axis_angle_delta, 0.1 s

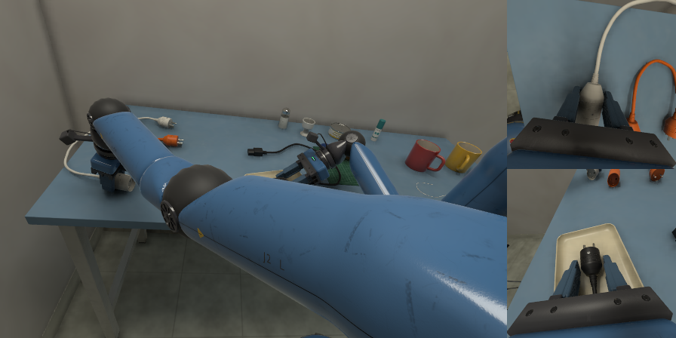R 476 -218 25, 44 68 -59, 84 -54 0, 44. L 779 133 25, 31 -4 -95, 52 -83 21, 42. Camera 203 353 520, 45 -66 -60, -75 -65 15

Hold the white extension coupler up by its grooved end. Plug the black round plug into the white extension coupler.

right position: 0.0 0.0 0.1; gripper: 1.1
left position: 0.0 0.0 0.0; gripper: 0.2
